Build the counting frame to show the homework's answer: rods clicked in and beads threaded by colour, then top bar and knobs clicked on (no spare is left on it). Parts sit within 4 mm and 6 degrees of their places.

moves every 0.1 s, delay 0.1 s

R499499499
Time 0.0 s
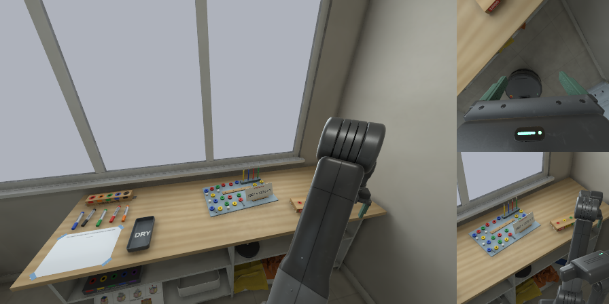C526 R625638387500600500592500460110e564534333 E524526

B502498503
B509493511
B517487522
R501501501 B526481533
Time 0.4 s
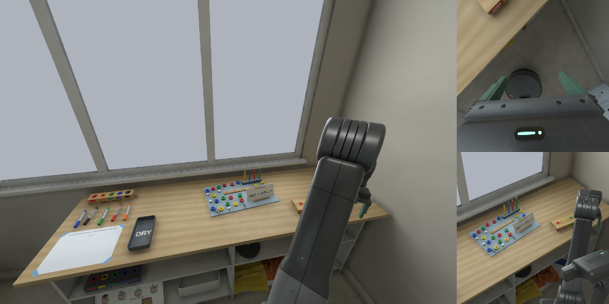C526 R625637387500600500591500460110e565534333 E524526

B534475543
B540471551
B545468558
B550465563
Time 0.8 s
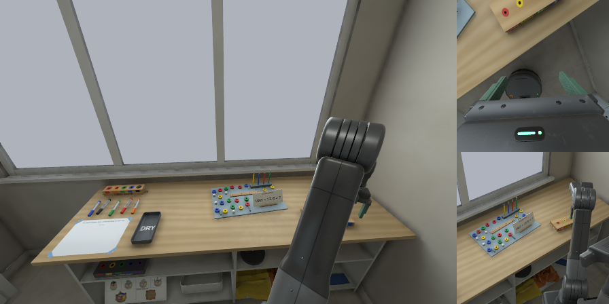C526 R625638387500600500592500460110e564534333 E524526

B553463566
B553463567
B553463567
B551464565
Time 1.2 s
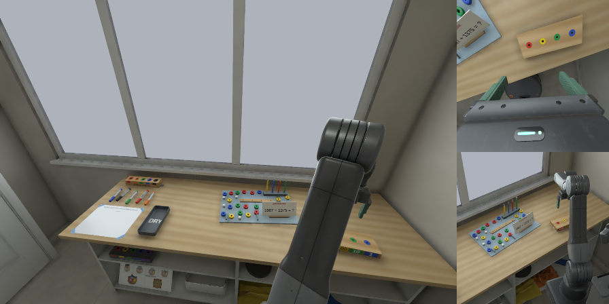C526 R625638387500600500592500460110e564534333 E524526

B548467561
B543470555
B537473547
B529478538
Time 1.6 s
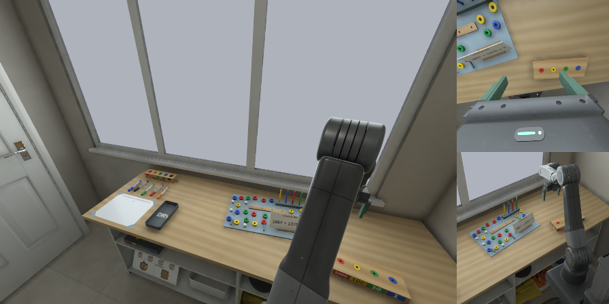C526 R624638387500600500592500460110e563534333 E524526

B522484529
B513490518
B505496507
hold
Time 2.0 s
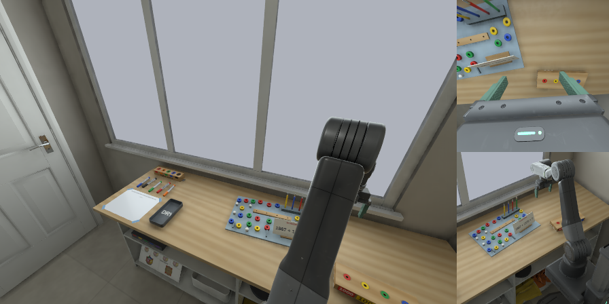C526 R624638386500600500592500460110e563534332 E524526

hold
hold
hold
hold
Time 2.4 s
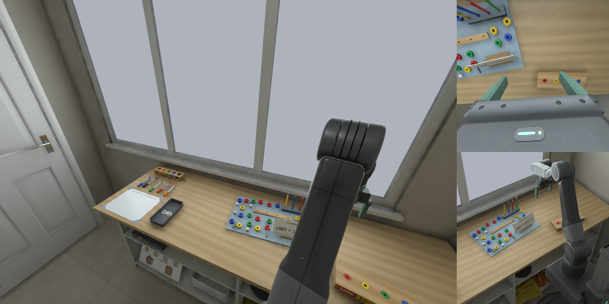C526 R625638387500600500592500460110e564534333 E524526

hold
E498501
E481512
E452531
E419552
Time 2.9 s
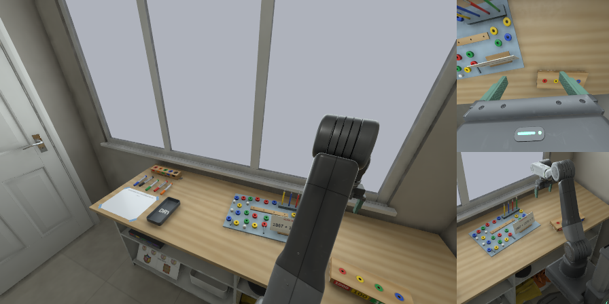C529 R613637396500600500594500467110e556533337 E520529

E397566
E393568
E409558
E441537
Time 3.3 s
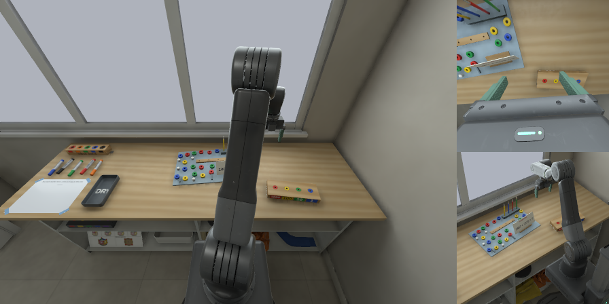C545 R533632429500600500600500509110e506528353 E494545

hold
hold
hold
hold
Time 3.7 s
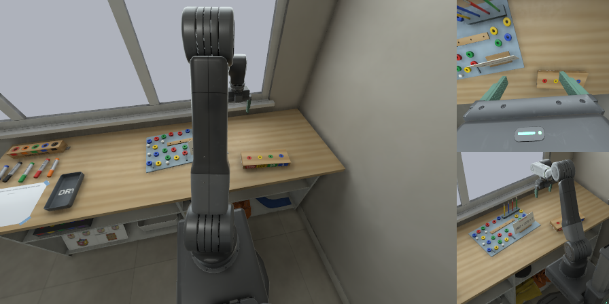C548 R512630432500600500598500520110e493527353 E489549

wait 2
R496501503500500500460
R490503509500501500460
R482507518500502500460
R476510524500502500460
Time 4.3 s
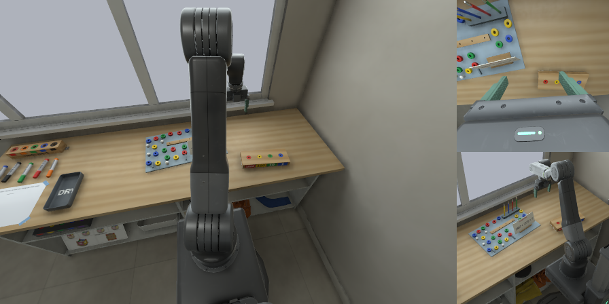C548 R509631436500600500598500519087e491530357 E489549

R471511529500502500460
R468511532501503500465
R467512533501503500500
R467513533500503500500
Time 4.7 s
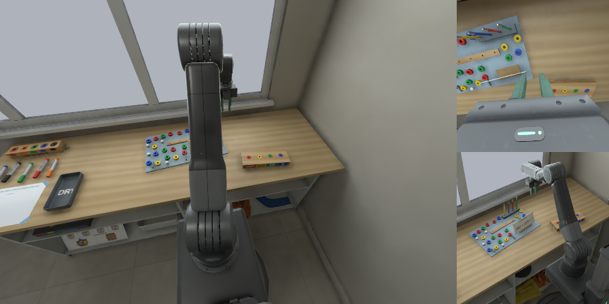C548 R496637449500600500599500515023e485540367 E489549

R468513533500503500500
R469513532501503500500
R473515528
R478517521501501500500
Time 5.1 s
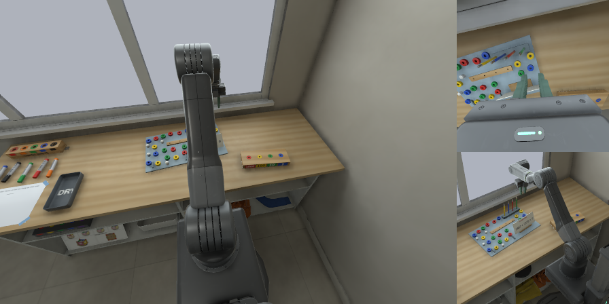C548 R482643464500600500599500510023e478554378 E489549

R487517513
R494515505500501501500
R499510501
R500505499501500500500
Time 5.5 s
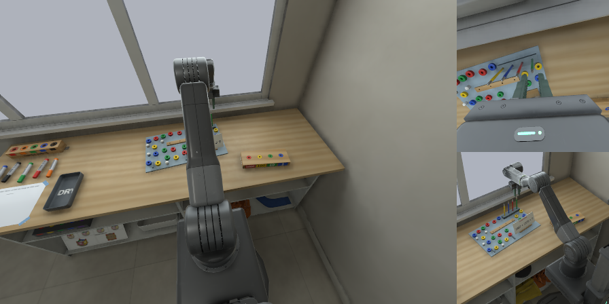C548 R477651469500600499600500509023e476561382 E489549

hold
R500499499
hold
hold
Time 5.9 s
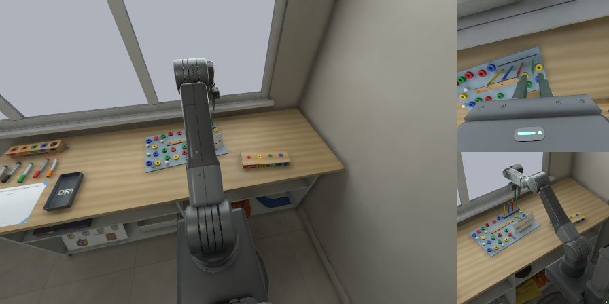C548 R477651469500600500600500509023e476561382 E489549

hold
hold
R500499498
R500498498
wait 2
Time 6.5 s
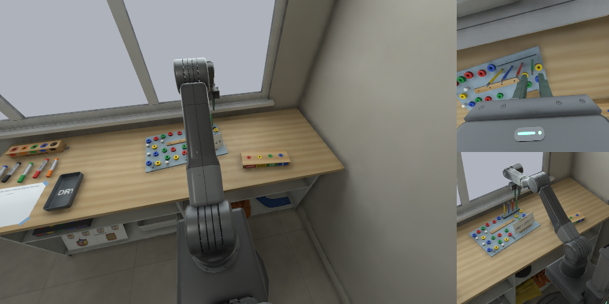C548 R477651469500600500600500509023e476560381 E489549

hold
R500505500
R500512501
R499522501
R499530500
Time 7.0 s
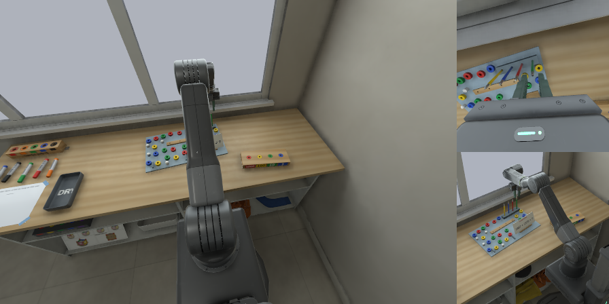C548 R477655469500600500600500509023e475563383 E489549

R500533499
R501530499
R500523499
R500515498
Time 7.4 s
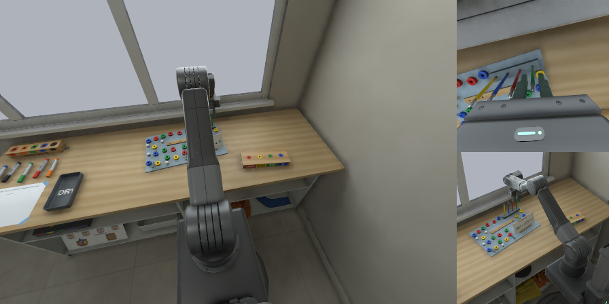C548 R477669469500600500600500509023e475570386 E489549

R500508499
R500504499
hold
hold
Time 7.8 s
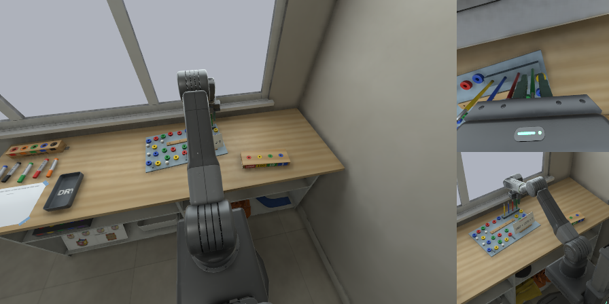C548 R477673469500600500600500509023e475571387 E489549

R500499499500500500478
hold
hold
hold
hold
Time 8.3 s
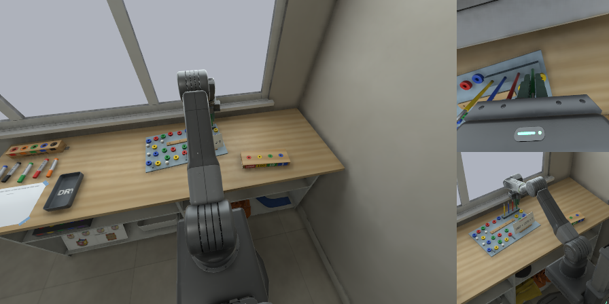C548 R477673469500600500600500509008e475571387 E489549

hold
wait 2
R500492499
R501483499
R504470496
